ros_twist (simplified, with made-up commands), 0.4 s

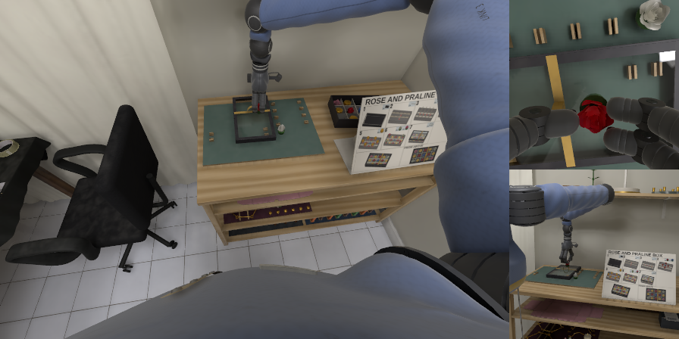R 860 -107 103, 0 0 -100, -99 17 0, 22, tips 0 -25 159, 15 20 160, -15 20 161. Base. Head -6 57. Camera 128 -11 717, 54 -5 -84, -10 -99 0

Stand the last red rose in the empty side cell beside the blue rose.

twist: {linear: {x: 0.028, y: -0.242, z: 0.000}, angular: {x: 0.00, y: 0.00, z: -0.67}}
gripper: {position: 0.007}
thumb: {thumb_x: 0.000, thumb_y: 0.000, thumb_z: 0.000}
index: {index_x: 0.000, index_y: 0.000, index_z: 0.000}
middle: {middle_x: 0.000, middle_y: 0.000, middle_z: 0.000}
cmd_vel: {linear: {x: 0.000, y: 0.000}, angular: {z: 0.000}}
head: {pan: 0.00, tilt: 0.00}
